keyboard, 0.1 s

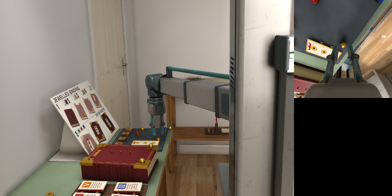R 24 459 1329, 0 100 0, 94 0 35, 28. Camera 510, -1 22 98, 100 5 0

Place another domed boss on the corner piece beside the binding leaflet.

> f2
